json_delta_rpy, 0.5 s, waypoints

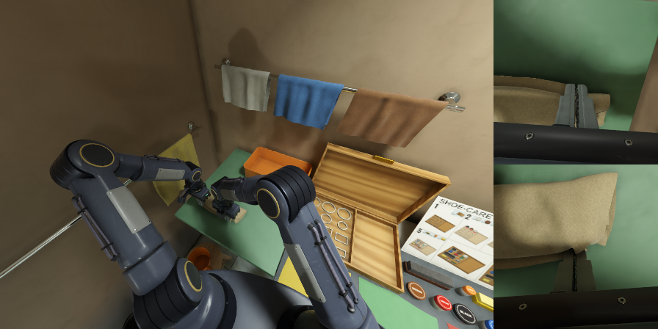R 374 198 31, 0 0 -100, -26 -96 0, 2. L 415 349 32, 0 0 -100, 26 97 0, 2. Base. Head 15 45. Camera 52 24 735, 68 18 -71, 26 -97 0

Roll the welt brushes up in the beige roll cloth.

{"right": {"position": {"x": 41.9, "y": -11.6, "z": 67.6}, "rotation": {"roll": -0.2, "pitch": -1.1, "yaw": 0.0}, "grip": 0.03}, "left": {"position": {"x": 42.3, "y": -12.1, "z": 67.0}, "rotation": {"roll": -0.2, "pitch": -1.5, "yaw": 0.0}, "grip": 0.03}, "base": {"forward": -0.2, "left": 0.0, "turn_left": 0.0}, "head": {"pan": 0.2, "tilt": 0.0}}
